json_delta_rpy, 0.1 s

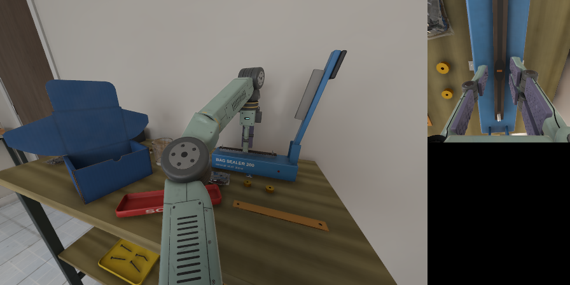R 800 -31 1176, 6 -2 -100, 98 -18 7, 32. Base. Camera 248 15 1386, 93 15 -35, 16 -99 0

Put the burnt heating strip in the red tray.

{"arm": {"position": {"x": 0.4, "y": -0.1, "z": -2.8}, "rotation": {"roll": 0.0, "pitch": 0.5, "yaw": 0.0}, "grip": 0.26}}
